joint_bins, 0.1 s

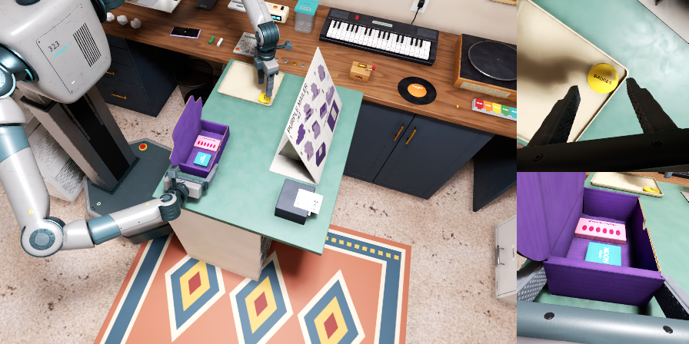R joints 44 39 -72 94 -59 47 -82, 509 -13 22, -15 90 -41, 99 16 0, 120. L joints 95 57 -116 98 -90 68 89, 591 404 74, -1 -1 -100, 75 -66 0, 69. Torso joints 718. Base. Camera 982 -524 1101, -21 46 -86, 91 42 1

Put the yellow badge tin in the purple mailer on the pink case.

128 128 128 128 128 128 128 224 124 127 128 126 126 125 128 137 128 128 128 128
